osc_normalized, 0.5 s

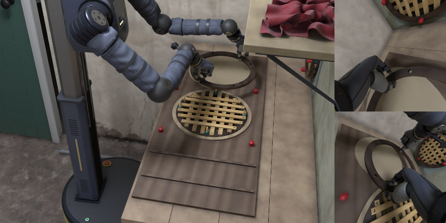R 426 165 92, 0 0 -100, 66 75 0, 9, tips 15 31 124, 15 64 126, 7 44 64, -10 42 56, -22 41 51. L 610 376 91, 0 0 -100, -65 -76 0, 11, tips 15 -28 124, 15 -61 126, 7 -46 62, -10 -42 56, -22 -42 51. Base. Camera 541 -1525 1285, -12 76 -63, 99 15 -1

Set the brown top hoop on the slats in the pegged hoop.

[-0.169, -0.452, 0.002, -0.004, 0.007, -0.260, 1.00, 0.000, 0.000, 0.000, 0.000, 0.000, 0.000, 0.000, 0.000, 0.000, 0.000, 0.000, 0.000, 0.000, 0.000, 0.000, 0.033, -0.657, 0.002, -0.002, 0.001, -0.273, 1.00, 0.000, 0.000, 0.000, 0.000, 0.000, 0.000, 0.000, 0.000, 0.000, 0.000, 0.000, 0.000, 0.000, 0.000, 0.000, 0.000, 0.000, 0.000]
